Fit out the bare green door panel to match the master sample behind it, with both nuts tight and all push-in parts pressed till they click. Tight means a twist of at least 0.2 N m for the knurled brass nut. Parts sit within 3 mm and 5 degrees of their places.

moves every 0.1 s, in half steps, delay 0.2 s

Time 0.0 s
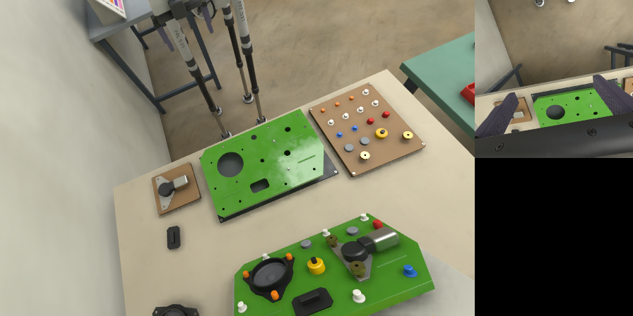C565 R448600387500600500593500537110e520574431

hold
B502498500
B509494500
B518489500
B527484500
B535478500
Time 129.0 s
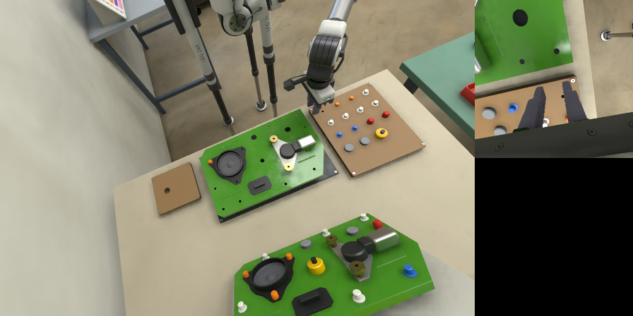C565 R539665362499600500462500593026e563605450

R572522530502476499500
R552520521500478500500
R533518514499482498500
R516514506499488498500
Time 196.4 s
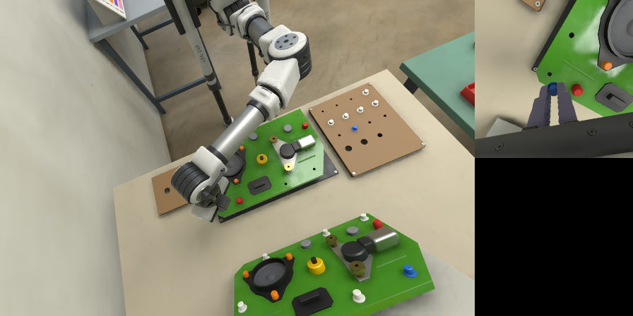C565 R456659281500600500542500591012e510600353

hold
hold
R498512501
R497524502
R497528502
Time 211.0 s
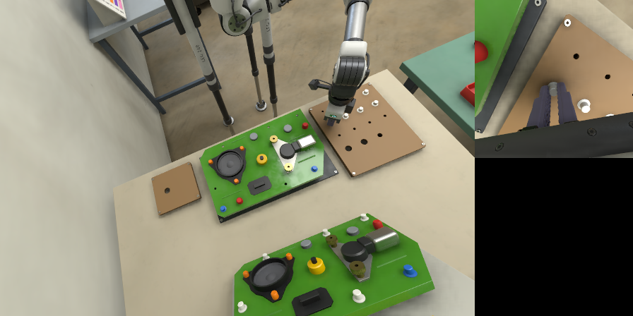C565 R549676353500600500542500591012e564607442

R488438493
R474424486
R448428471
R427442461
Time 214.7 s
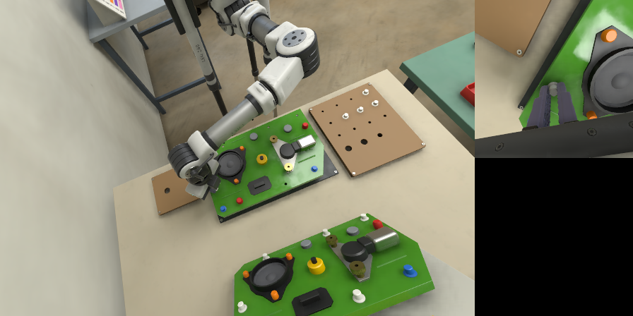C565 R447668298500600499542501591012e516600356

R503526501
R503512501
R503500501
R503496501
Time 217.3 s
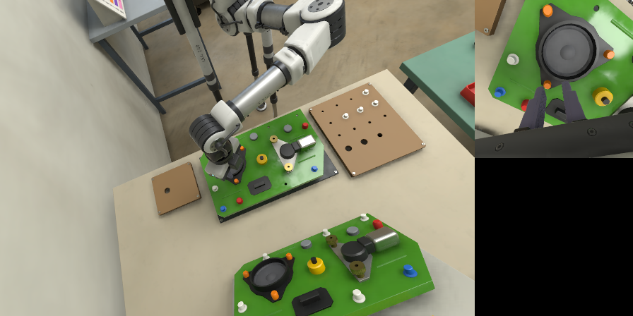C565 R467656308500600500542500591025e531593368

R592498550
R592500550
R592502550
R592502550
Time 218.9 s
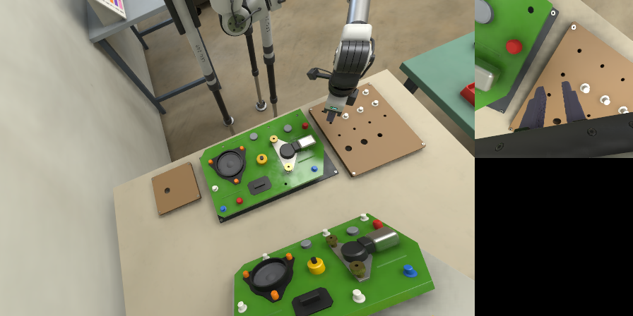C565 R548662351500600500542500591025e563600438

R544534524499500498500
R525528513
R512522507
hold
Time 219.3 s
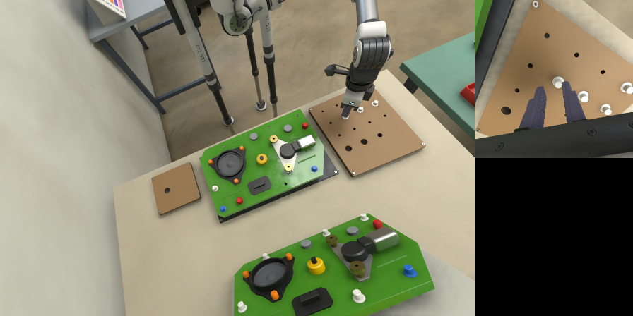C565 R561669358500600500542500591025e563605448

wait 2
R500500500
hold
R502510499
R503522498
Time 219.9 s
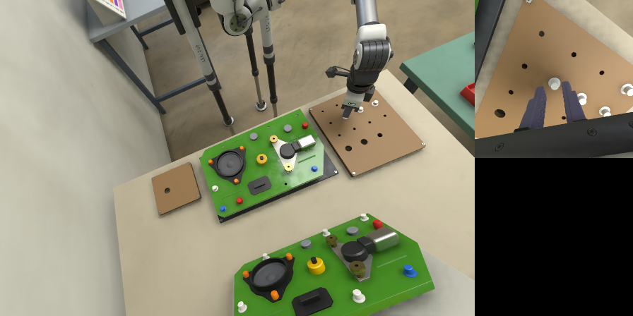C565 R561671358500600500542500591025e563605448

R502526499
R500522500500500500475
R500514500
hold
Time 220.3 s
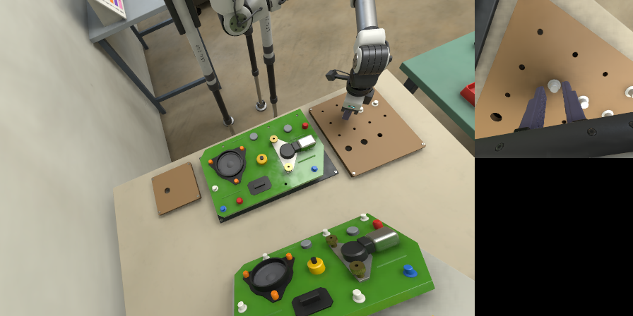C565 R562674358500600500542500591025e563607448

hold
hold
hold
hold
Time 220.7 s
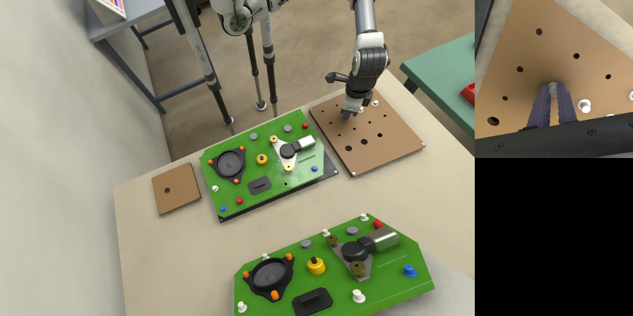C565 R562676358500600500542500591012e564608448

R500482500
R496460500
R473440496
R449434490
R425442484
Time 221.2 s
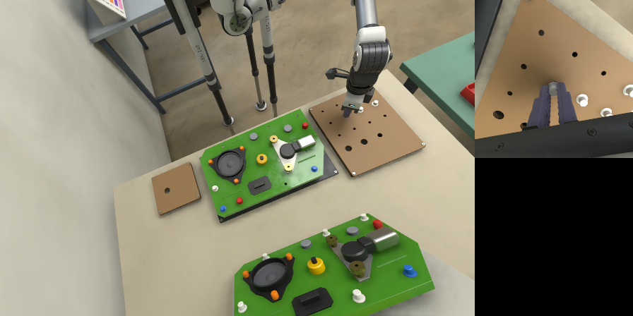C565 R560668357500600500542500591012e563604448

R407456481501500502500
R396466479
R393472478
R393476478
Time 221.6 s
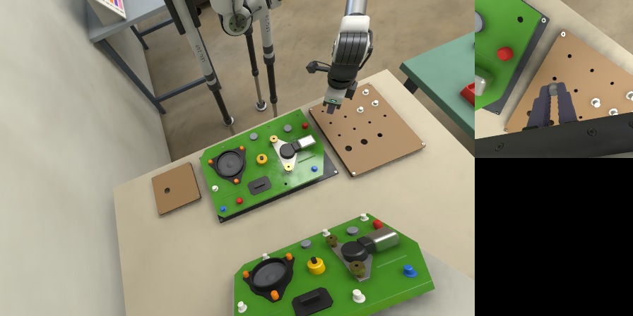C565 R543659354500600500542500591012e563599444

R393480478
R392484477
R392488477
R391490478e479468419
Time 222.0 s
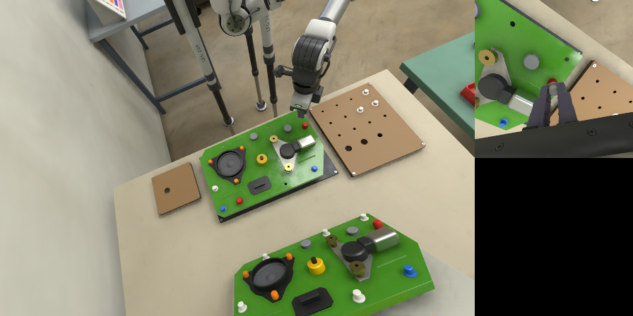C565 R517653349500600500542500591012e561592428

R392490477e475476414
R392494477e480512403
R392498477e474518398
R392502477e459498400
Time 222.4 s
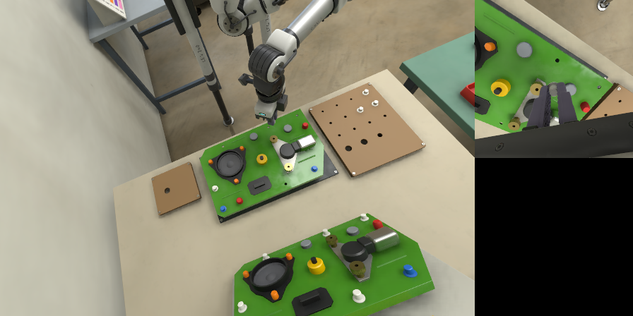C565 R493651344500600500542500591012e556589408

R392504479e450488404
R393510478e442490406
R398516478e437496410
R414524481
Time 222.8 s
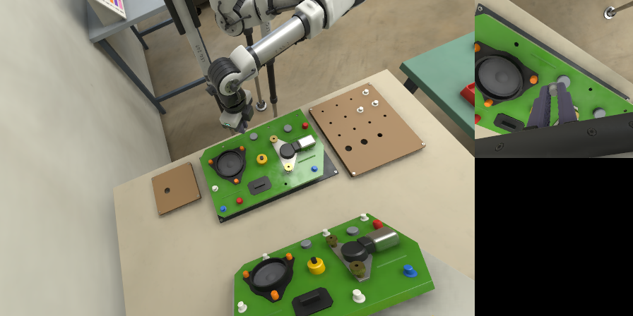C565 R469652339500600500542500591012e546587387

R434530486
R460530493
R481524496
R494514499
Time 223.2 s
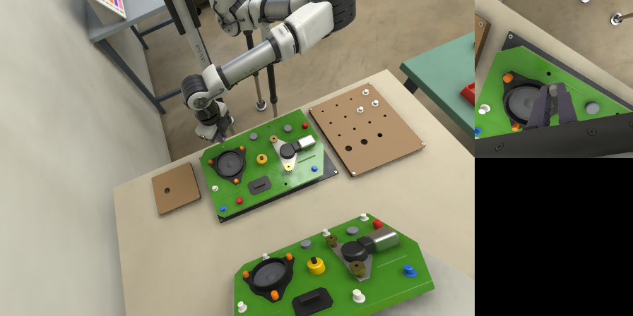C565 R455658336500600500542500591012e537588376

hold
hold
hold
R501512497
R501522494
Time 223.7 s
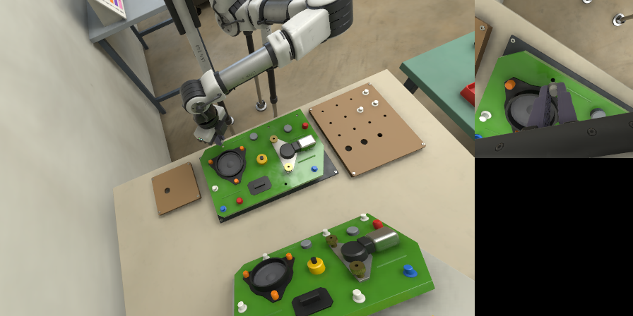C565 R453660336500600499542501591012e535590373

R500526496
R499524498
R500524500
R500522500
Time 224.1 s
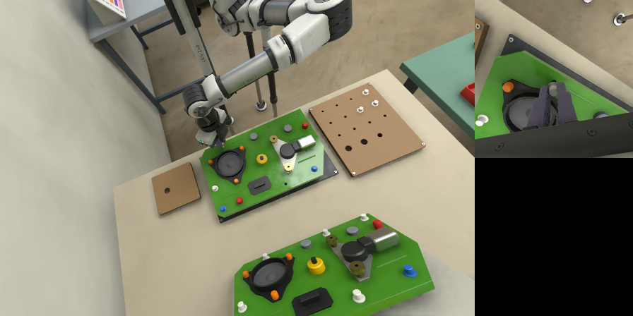C565 R453664335500600500542500591012e535591372

R502524499
R502520499
R501520497
R501518497
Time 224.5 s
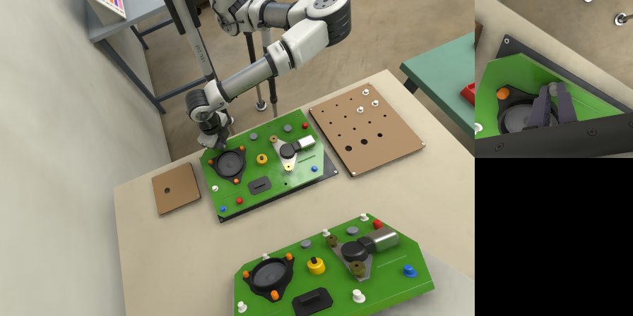C565 R453668336500600500542500591012e535593371

R502508499
R502498499
R502494499
hold
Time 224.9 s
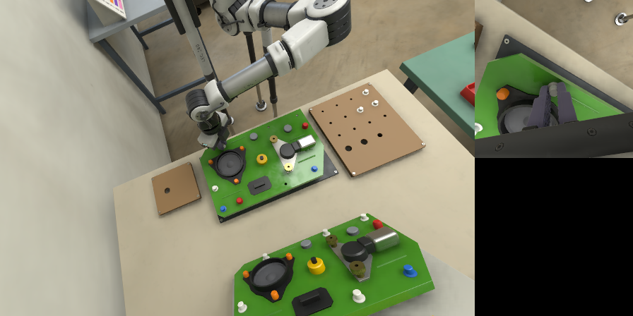C565 R453668336500600499542501591012e535593371

hold
R500500500
hold
hold
hold
R500500500500500500510
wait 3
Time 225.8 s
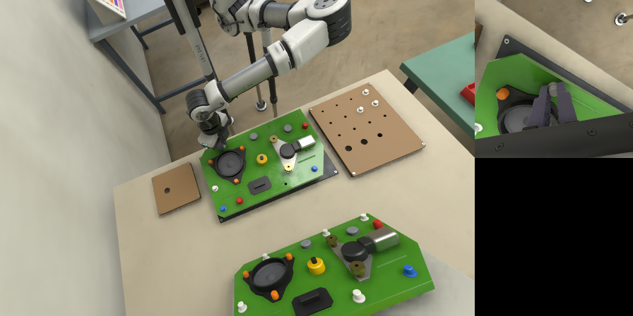C565 R453668336500600500542501591012e535593371

hold
hold
R500492500500500500503
R502472499
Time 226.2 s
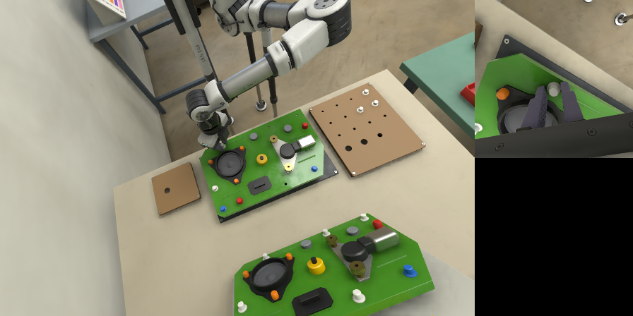C565 R453668336500600500542501591022e535593371

R514456500500498500500
R544452510502496499500
R574458519500494500500
R594472525500494500500
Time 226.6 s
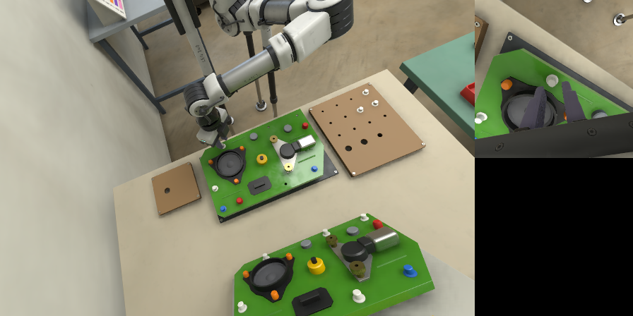C565 R456661336500600500541501591025e536591373

R603484527500496500500
R604494526502496499500
R604498526502494499500
R604500526500494500500
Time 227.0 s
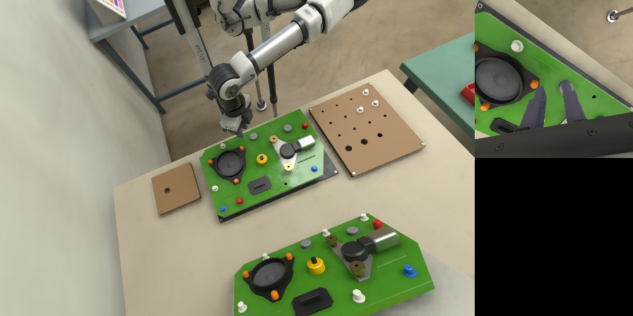C565 R479656342500600500537500593025e552589396

R607502526500494500500
R607506526502494499500
R604506526502494499500
R604508526499494498500
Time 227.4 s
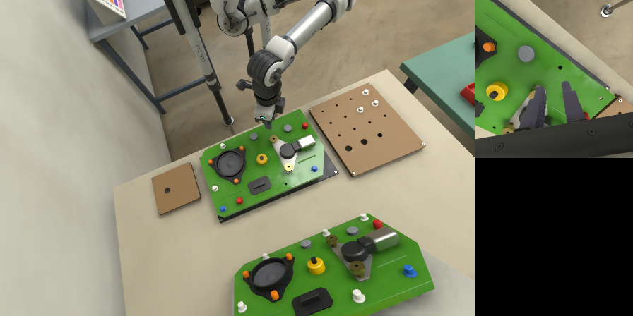C565 R503656347499600500533500594025e560593417

R606508524499494498500
R607510526500494500500
R604512526
R604512526502496499500
